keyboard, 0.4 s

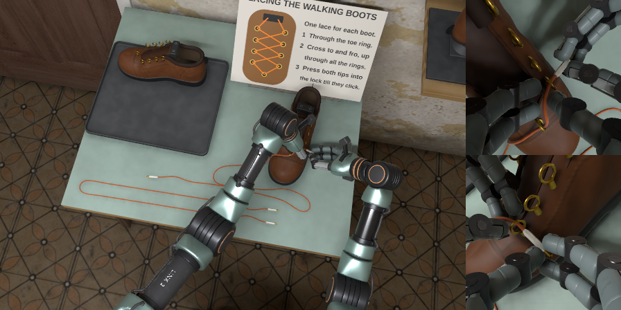R 248 1307 509, -62 62 48, 76 31 57, 0, tips 0 -7 144, 12 7 146, -12 3 145. L 196 1283 520, 32 94 7, 48 -10 -87, 4, tips 0 12 145, 12 -10 147, -12 -10 147. Base. Camera 2144, 1 93 36, 100 -1 0

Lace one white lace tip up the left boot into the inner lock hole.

R> d3 f1
